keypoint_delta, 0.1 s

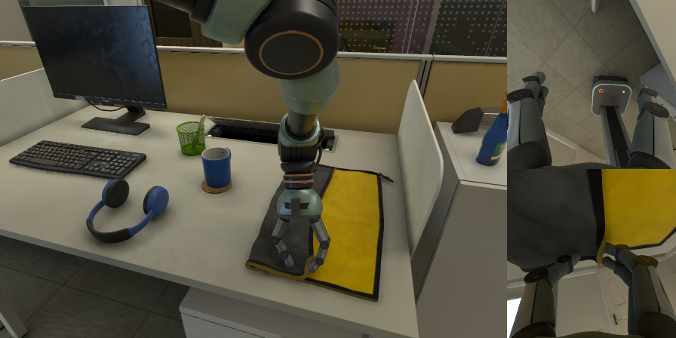R 81 492 453, 2 87 -48, 95 -16 -26, 31, tips 0 -25 145, 12 23 147, -12 23 147. L -893 380 516, 0 100 0, 89 0 45, 126, tips 0 75 145, 12 -74 147, -12 -74 147. Camera 1272, -2 52 86, 100 3 0

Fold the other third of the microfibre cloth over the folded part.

R502496500501499499492502501t500501500i500501500m500501500 L500500500500500500500500500
